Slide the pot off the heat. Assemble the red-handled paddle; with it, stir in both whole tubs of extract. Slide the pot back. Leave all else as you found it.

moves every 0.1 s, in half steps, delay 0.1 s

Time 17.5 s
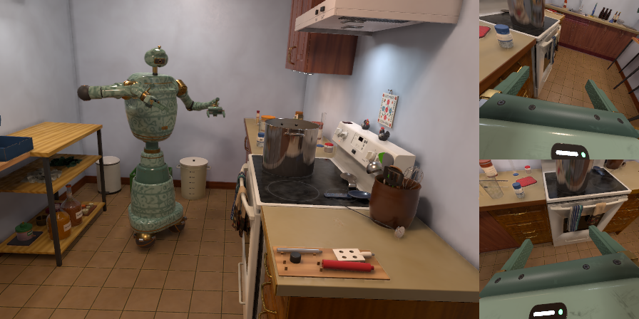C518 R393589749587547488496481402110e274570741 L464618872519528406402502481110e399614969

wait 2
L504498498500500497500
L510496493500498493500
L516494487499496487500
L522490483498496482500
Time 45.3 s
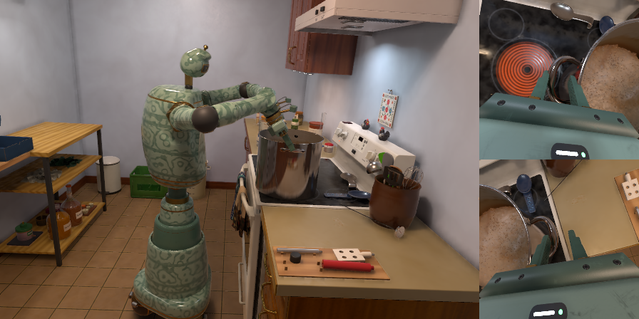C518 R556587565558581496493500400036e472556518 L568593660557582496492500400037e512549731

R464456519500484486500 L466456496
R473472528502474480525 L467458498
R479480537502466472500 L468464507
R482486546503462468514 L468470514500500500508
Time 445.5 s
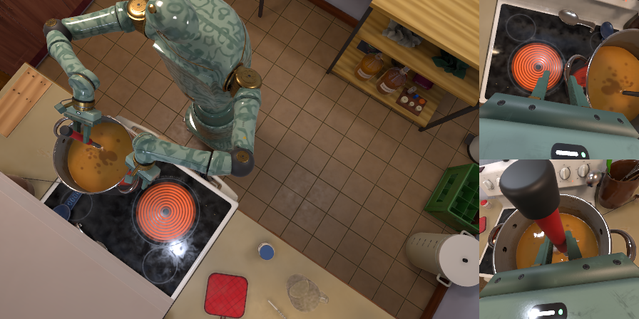C581 R359758307471559425407500536025e335744406 L411761268464582455422500562036e502726282

R500498500
hold
R510496504
R546498510
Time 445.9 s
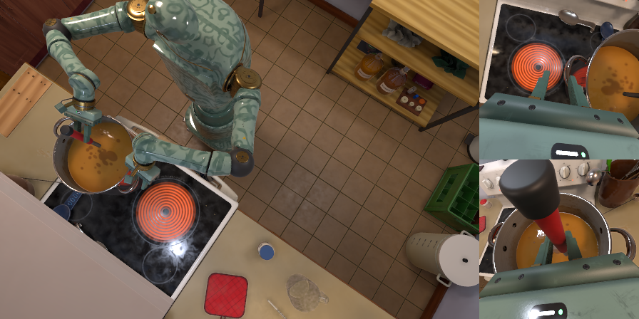C581 R359758307471559425407500536025e335744405 L411761268464582455422500562036e502726282

R582498512
R592496482
R580498444
R548498414
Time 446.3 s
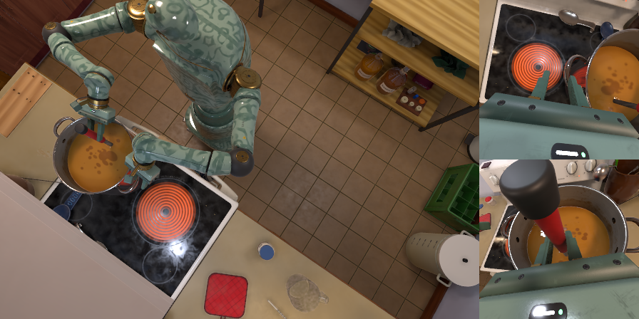C581 R378758303471560425407500536025e341739392 L411761268464582455422500562036e502726282

R514498400
R480498400
R454498408
R428496426
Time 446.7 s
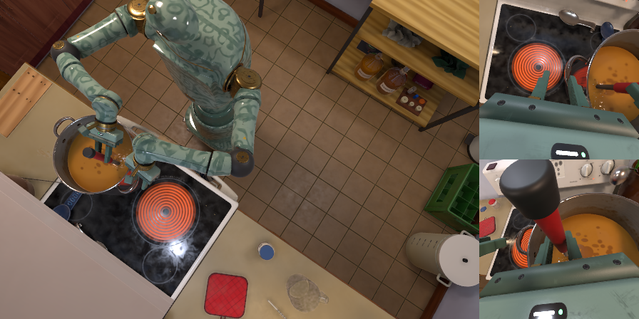C581 R377758283471560425407500536025e349742379 L411761268464582455422500562036e502726282

R410498450
R400498488
R400498526
R418496562
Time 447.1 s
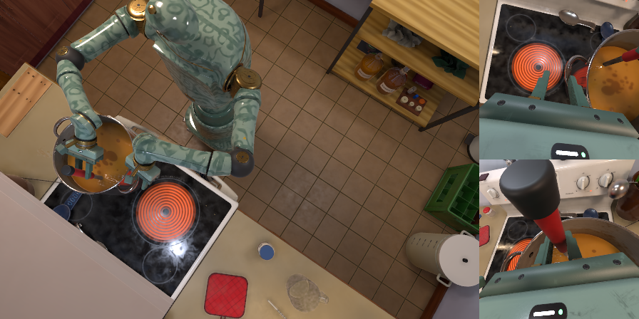C581 R358758275472560425407500536025e345745383 L411761268464582455422500562036e502726282

R446496588
R478498604
R508498610
R536498604
